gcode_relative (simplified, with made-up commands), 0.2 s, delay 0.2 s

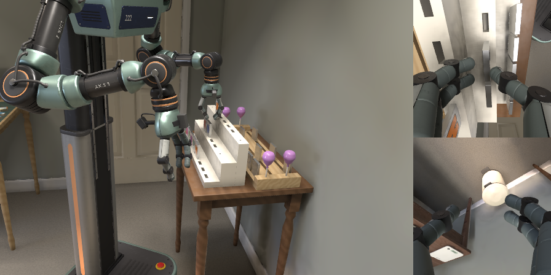R 411 -338 265, 21 0 -98, 0 100 0, 56, tips 0 -37 145, 12 36 146, -12 36 146. L 289 306 194, 5 3 -100, -91 -42 -6, 18, tips 0 18 145, 12 -17 147, -12 -17 147. Base. Camera 692 -994 630, -28 89 -37, 94 33 6

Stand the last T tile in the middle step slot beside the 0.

T1 G91 G1 X0.0 Y0.0 Z0.0 A0.0 B0.0 C0.0 S56.5
T2 G91 G1 X19.6 Y9.8 Z4.6 A-0.5 B1.7 C-20.0 S20.2
